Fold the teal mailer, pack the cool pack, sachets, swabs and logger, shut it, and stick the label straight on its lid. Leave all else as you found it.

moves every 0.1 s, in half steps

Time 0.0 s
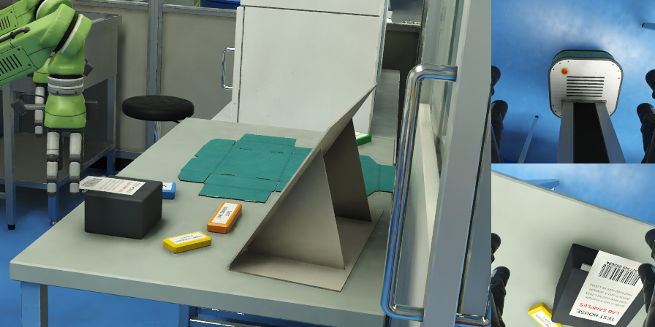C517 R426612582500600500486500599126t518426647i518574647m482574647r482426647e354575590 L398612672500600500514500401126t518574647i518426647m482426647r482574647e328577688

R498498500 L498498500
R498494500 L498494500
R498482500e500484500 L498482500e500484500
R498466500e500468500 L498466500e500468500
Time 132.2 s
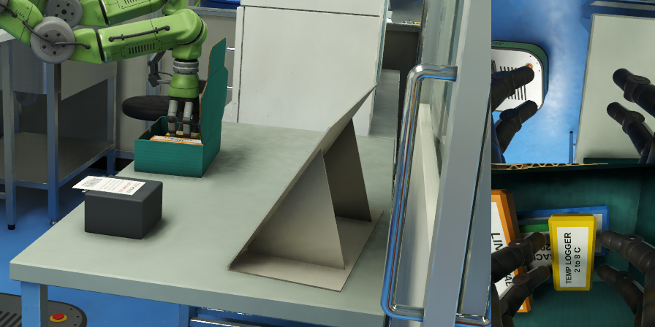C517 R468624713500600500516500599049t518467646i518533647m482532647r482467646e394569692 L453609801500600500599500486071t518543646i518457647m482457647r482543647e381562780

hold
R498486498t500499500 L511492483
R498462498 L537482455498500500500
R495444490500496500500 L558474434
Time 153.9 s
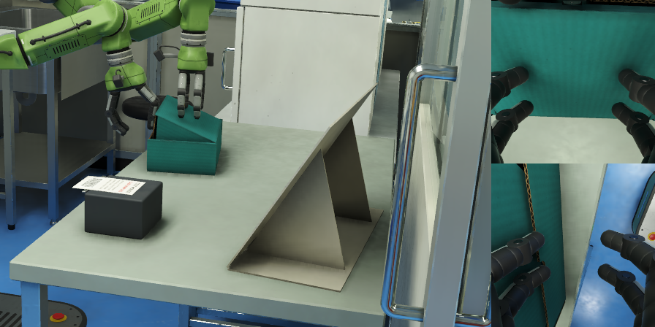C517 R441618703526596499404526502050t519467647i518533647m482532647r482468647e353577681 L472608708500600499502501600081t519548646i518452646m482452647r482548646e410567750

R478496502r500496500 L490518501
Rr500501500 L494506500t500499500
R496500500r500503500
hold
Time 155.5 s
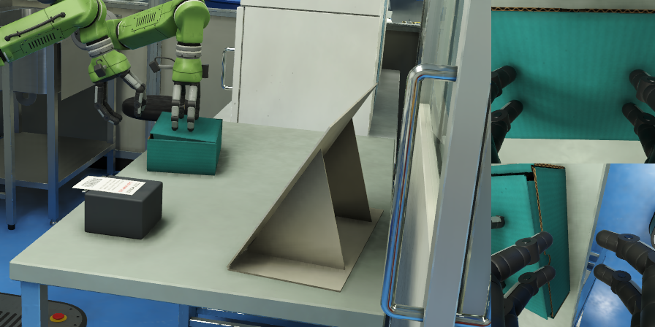C517 R436609699543590498410543502038t519474647i518528647m482528647r482474647e341576677 L469615709500600499504501600109t518562647i518436647m482439647r482561647e407570751

R486456473498502470500i500495500m500495500r500503500 L494522500t501517499i500474495m500485500r500515500
R486464467498504468500t500504499i500495499m500495499r500506499 L498522502t501511500i500488498r500510500
R485478457498508466500t500514495i500481493m500481493r500520493 Lt501508499i500502502m500496500
R482494447496510464500t500501500i500499500m500499500r500501500 L498502502t500503499i500508503r500502500
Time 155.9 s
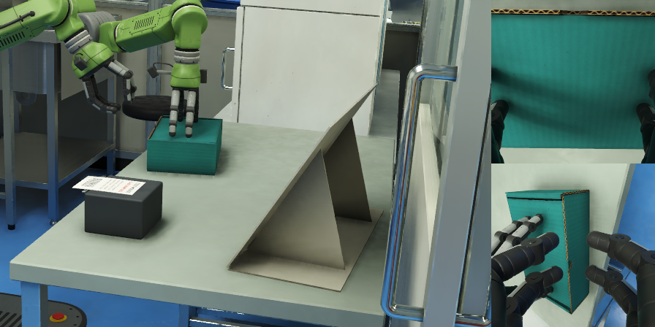C517 R433602691563578495423563505016t519484644i518516644m482515644r482486644e326575672 L469617709500600500504500600126t519576646i518421645m482427647r482573647e407571751

R479510435495514460500t500497502 L498478502t500500499
R479518427495516458500i500508503m500509503r500490503 L500452506500500500500t500498500i500503501m500498499
R479522423493516458500t500497501 L503442518m500499500
R477522429493516462500 L504454534t500498501r500499500
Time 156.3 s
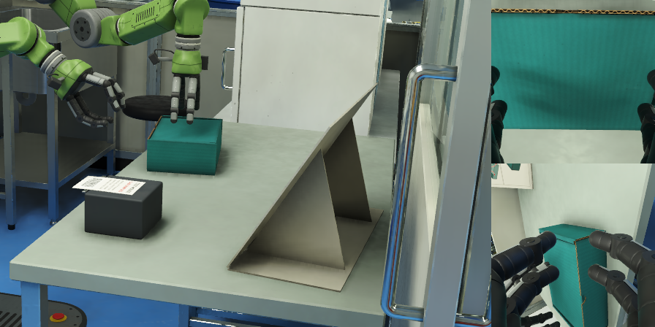C517 R430606675581556484445583510029t519477647i518523646m482523646r482477646e305570671 L469609711500600500504500600126t519575646i518425646m482425647r482575647e407569752

R483514459496510476500 L512472559502500500500i500501500m500501500
R493506486 L518488581m500501500
L520498593504500502500
L521500595
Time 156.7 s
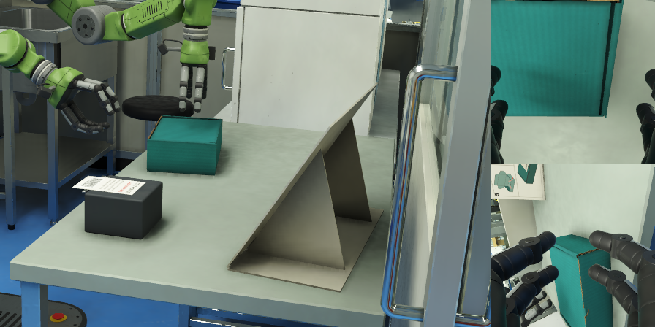C517 R429607671585550481451587510030t519477647i518523646m482523646r482477646e299568674 L473606729500600501504499600126t519574647i518426647m482426647r482574647e407568758

L520500593504500500500
L520498593506498500500
R498500500500500498500e500502500 L518496591e498482530
Re500508500 L516498585504500500500
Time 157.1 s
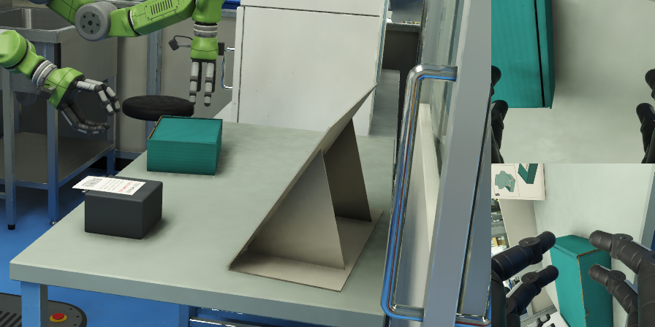C517 R429607671585549481452587510030t519477647i518523646m482523646r482477646e299568674 L478606749500600504503496600126t519574647i518426646m482426647r482574647e407566765

L510498553
hold
hold
L498500498
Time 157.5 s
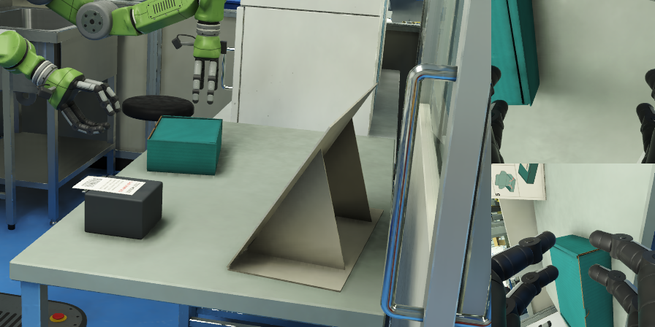C517 R429607671585549481452587510030t519477647i518523646m482523646r482477646e299569674 L479606753500600505504495600126t519574647i518426646m482426647r482574647e407566768

hold
hold
R498498502 B500498500
B500490500
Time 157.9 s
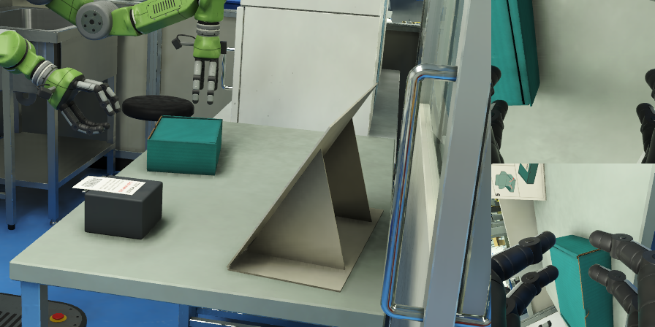C517 R429607671585549481452587510030t519477647i518523646m482523646r482477646e299569674 L479606753500600505504495600126t519574647i518426646m482426647r482574647e407566767

B500480500
B500469499
B500459498
B500450498
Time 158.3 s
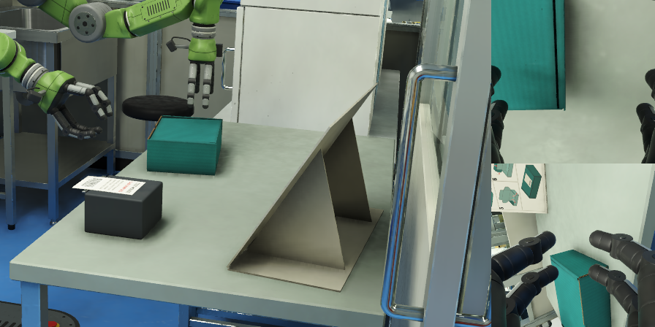C517 R425607656585549481452587510030t519477647i518523646m482523646r482477646e296569662 L476606738500600505504495600126t519574647i518426646m482426647r482574647e405566755

B500445499
B500441499
B500439498
B500440498
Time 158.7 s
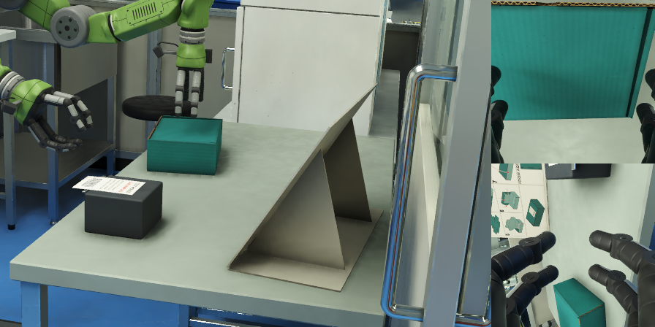C517 R420607630585549481452587511030t519477647i518523646m482523646r482477646e291569637 L471606712500600505504495600126t519574647i518426646m482426647r482574647e400566730

B500442498
B500445498
B500451499
B500459499
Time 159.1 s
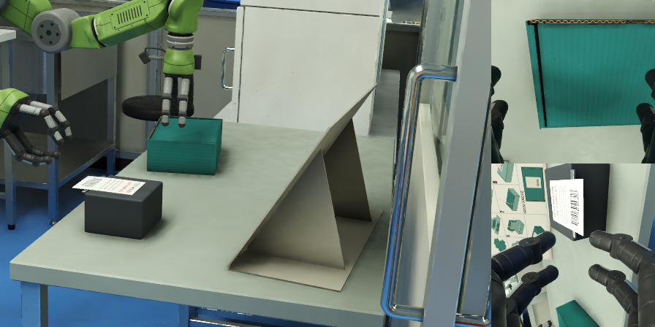C517 R415607607585549481452587511030t519477647i518523646m482523646r482477646e286569614 L466606688500600505505495600126t519574647i518426646m482426647r482574647e395566706

B500468499
B500478499
B500489500
hold
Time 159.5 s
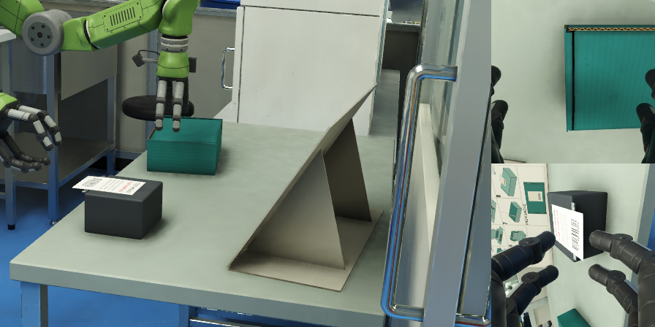C517 R413607599585549480452587511030t519477647i518523646m482523646r482477646e283569604 L464606680500600505505495600126t519574647i518426646m482426647r482574647e393566696

hold
hold
hold
hold
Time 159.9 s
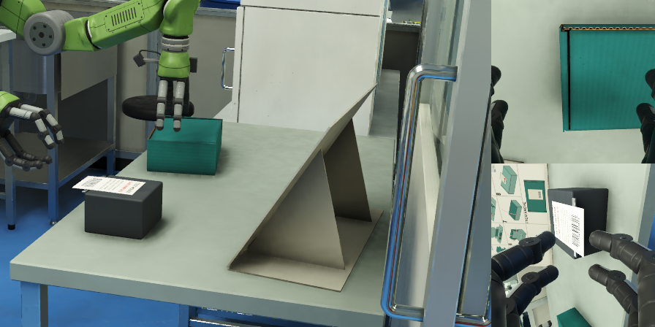C517 R413607600585549480452587511030t519477647i518523646m482523646r482477646e283569604 L464606681500600505505495600126t519574647i518426646m482426647r482574647e393566696

hold
hold
hold
hold
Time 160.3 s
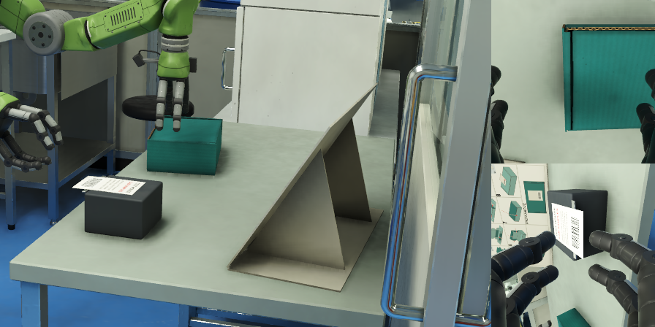C517 R413607600585549480452587511030t519477647i518523646m482523646r482477646e283569604 L464606681500600505505495600126t519574647i518426646m482426647r482574647e393566696

R516520505
R534542506
R542548505
R540544503500498502500
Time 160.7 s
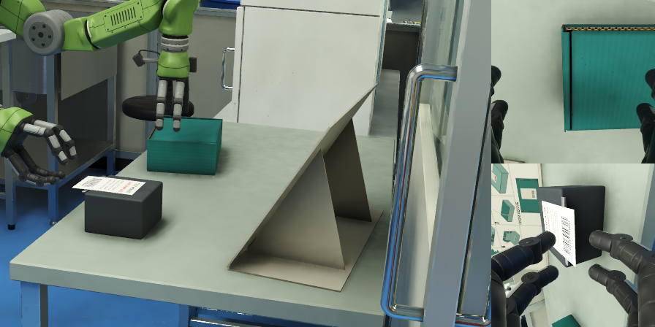C517 R420615601585549480452587511030t519477647i518523646m482523646r482477646e290574605 L464606681500600505505495600126t519574647i518426646m482426647r482574647e393566696

R538532501
R534518498
R534506496
R530502494
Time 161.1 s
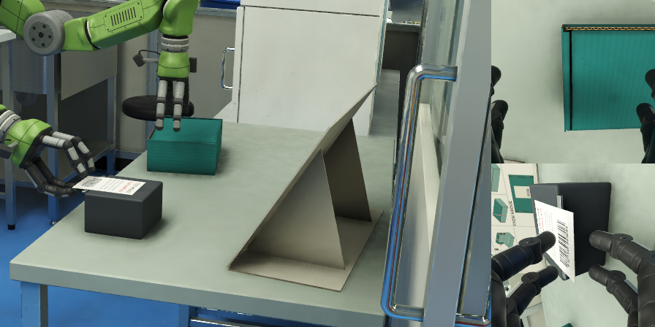C517 R428619600585550481451587510030t519477647i518523646m482523646r482477646e298578607 L464606681500600505505495600126t519574647i518426646m482426647r482574647e393566696

R518500497
hold
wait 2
Rt500505500i500496500m500495500r500505500
hold
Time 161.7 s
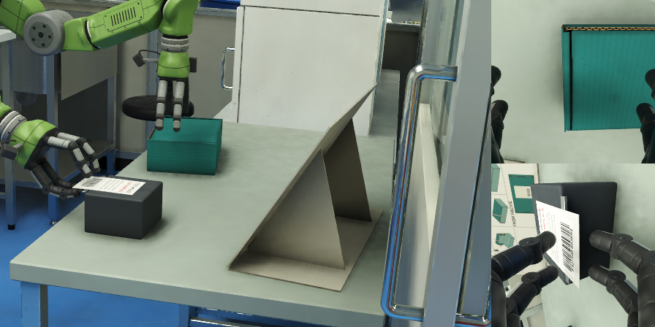C517 R430619599584550481451587510028t519478647i518522646m482522646r482478646e300579608 L464606681500600505505495600126t519574647i518426646m482426647r482574647e393566696

Rt500506500i500496500m500495500
Rt500505500i500496500m500495500r500505500
Rt500505500i500496500m500495500r500505500
Rt500505500i500496500m500495500r500505500
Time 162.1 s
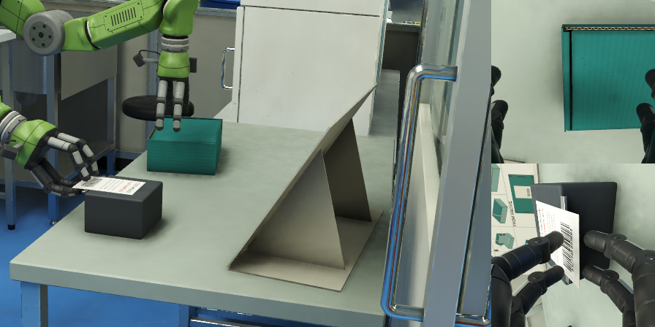C517 R430619599584550481451587510016t519485647i518517646m482516647r482484646e300579608 L464606681500600505505495600126t519574647i518426646m482426647r482574647e393566696

Rt500505500i500496500m500495500r500505500
Rt500505500i500496500m500495500r500505500
Rt500505500i500496500m500495500r500505500
Rt500505500i500496500m500495500r500505500
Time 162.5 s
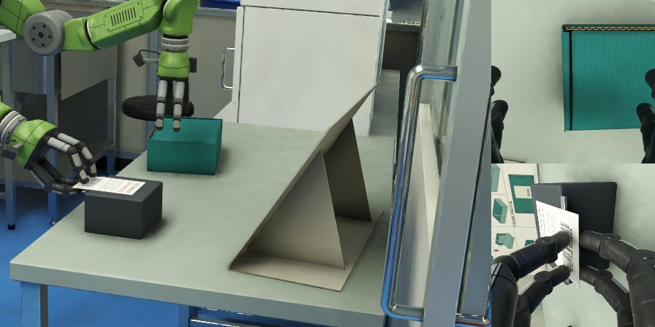C517 R430619599584550481451587510005t519492647i518513646m482510647r482490647e300579608 L464606681500600505505495600126t519574647i518426646m482426647r482574647e393566696

Rt500504500i500496500m500495500r500505500
Rt500501500i500496500m500495500r500505500
Rt500502499i500499500m500498499r500502499
Rt500506497i500495497m500493496r500506497
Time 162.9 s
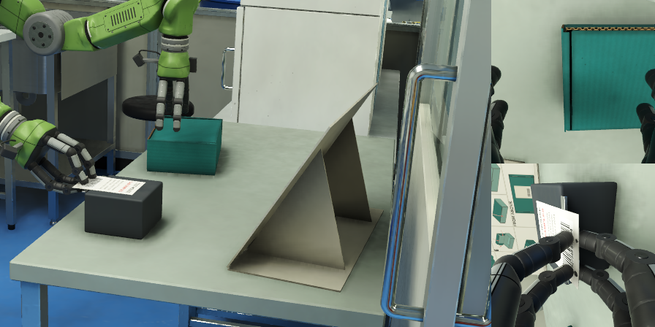C517 R430619599585550481451587510001t519493647i518510647m482508648r482492647e300579608 L464606681500600505505495600126t519574647i518426646m482426647r482574647e393566696

Rt500509496i500490496m500488494r500511495
Rt500510495i500488494m500486493r500514493
R500490500
R502474500i500490495r500512494
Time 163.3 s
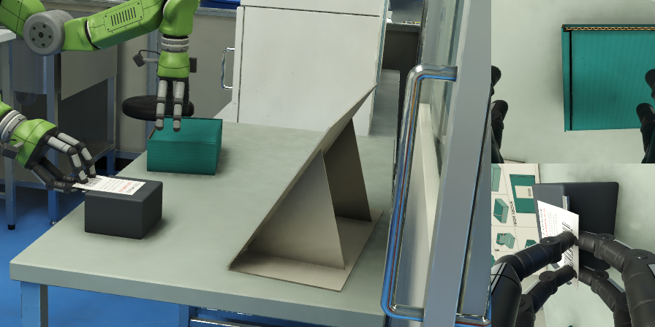C517 R430618599585550481451587510000t519495646i518508645m482507646r482494646e300579608 L464606681500600505505495600126t519574647i518426646m482426647r482574647e393566696

R506462498
R508456497
R512454497
R514456497
